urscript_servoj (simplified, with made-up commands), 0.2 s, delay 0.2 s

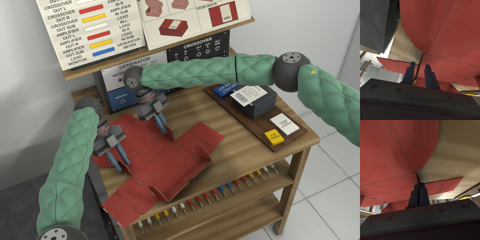R joints 86 22 -97 60 111 -109 37, 888 -143 36, -57 -2 -82, 4 -100 0, 2. L joints 86 17 -97 58 116 -106 46, 881 55 34, -58 -2 -82, 4 -100 0, 26. Torso joints 566. Base. Camera 211 362 968, 52 -45 -73, -69 -72 -6
right: servoj([1.5058, 0.3878, -1.6955, 1.0482, 1.9453, -1.8944, 0.6508])
right: rq_move(250)
left: servoj([1.5029, 0.2889, -1.6999, 1.0180, 2.0164, -1.8467, 0.7981])
left: rq_move(195)
set_torso([0.566])
set_base([0.000, 0.000, 0.0000])

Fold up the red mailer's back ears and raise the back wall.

right: servoj([1.5024, 0.3875, -1.6978, 1.0465, 1.9456, -1.8956, 0.6517])
right: rq_move(255)
left: servoj([1.5008, 0.2937, -1.6975, 1.0302, 2.0127, -1.8366, 0.8017])
left: rq_move(255)
set_base([0.000, 0.000, 0.0001])
